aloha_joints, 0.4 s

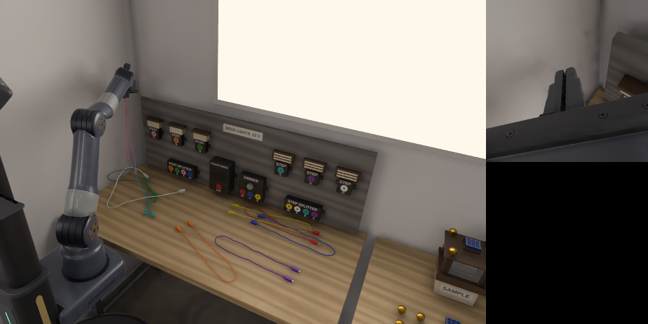R joints -21 35 38 25 58 -31, 665 321 449, 55 60 -58, 74 -67 1, 2. Torso joints 425. Base. Camera -563 -925 1037, 78 38 -49, 46 -89 4
[-0.369, 0.618, 0.665, 0.444, 1.012, -0.538, 0.02, 0.425, 0.000, 0.000, 0.000]

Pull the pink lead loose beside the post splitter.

[-0.369, 0.617, 0.666, 0.444, 1.011, -0.538, 0.00, 0.425, 0.000, 0.000, 0.000]
